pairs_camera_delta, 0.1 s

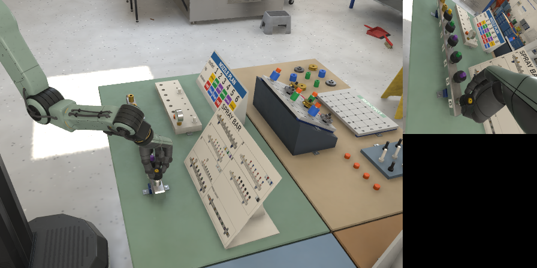R -150 121 1219, 4 91 40, 48 -37 79, 28, tips 19 31 148, 31 78 150, 8 79 150, -13 52 68. Base. Camera 977, 3 -79 -61

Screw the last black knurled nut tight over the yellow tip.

position x=+0 y=+6 z=+4 grip=-15 thumb thumb_x=+3 thumb_y=+31 thumb_z=-10 index index_x=-2 index_y=-16 index_z=-5 middle middle_x=-1 middle_y=-16 middle_z=-6 ring ring_x=+0 ring_y=+0 ring_z=+0 | base forward=+0 left=+0 turn_left=+0.0
